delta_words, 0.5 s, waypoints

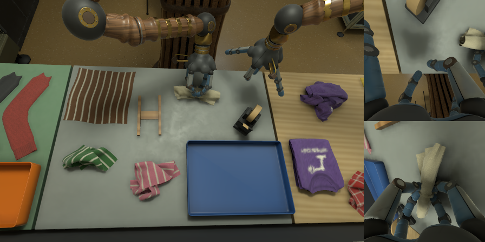R 124 772 457, 0 84 -55, 70 39 60, 19, tips 0 -19 176, 21 9 175, 5 20 176, -15 -9 174. L 356 690 508, 0 100 0, -70 1 -71, 26, tips 0 23 179, 146 0 157, 0 -23 179, -146 0 158. Base. Camera 800, 6 93 37, 100 -7 0

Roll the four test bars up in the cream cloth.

R down 1 away 5 tipaway 1 close 15t500517489i474491484m495472482r522509485 L right 0 close 1t500500500i500500500m500499500r499500500 B500500500
